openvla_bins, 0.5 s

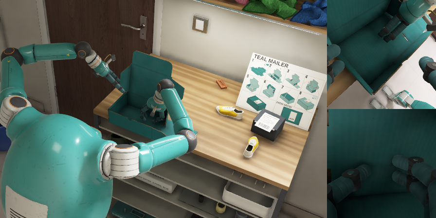R -65 46 2049, -32 61 73, -92 -40 -7, 27, tips 0 -23 145, 12 22 146, -12 22 147. L -202 -105 1957, 61 63 48, 31 38 -87, 100, tips 0 58 146, 12 -60 146, -12 -57 147. Base. Camera 2261, 6 -76 -64

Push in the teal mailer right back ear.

128 128 128 128 128 128 74 128 129 129 128 128 128 128 128 128 127 147 131 135 56 129 255 128 136 128 128 127 130 128 122 128 128 128 128
